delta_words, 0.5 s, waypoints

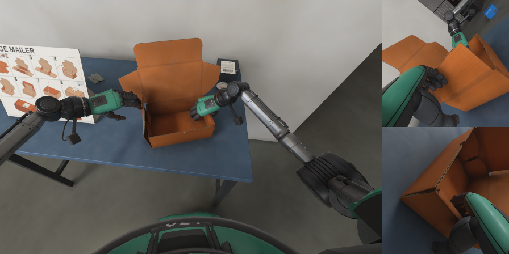R 66 526 445, 3 92 40, -98 11 -17, 65, tips 15 7 124, 21 86 125, 4 87 125, -13 87 122, -28 89 109. L -223 426 380, 31 86 42, -83 45 -32, 65, tips 15 -7 124, 21 -86 125, 4 -86 125, -13 -87 122, -27 -89 109. Base. Head -5 50. Camera 551, 0 81 59, 100 -1 0

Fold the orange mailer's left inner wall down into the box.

R right 1 down 11 near 1 tipright 2 open 4t500500500i505508500m500500500r500500500l501499500 L right 61 down 38 away 18 tipaway 5 cw 2 tipright 5 open 1t500500500i500499500m500499500r500500500l500500500 B500500500 E501500
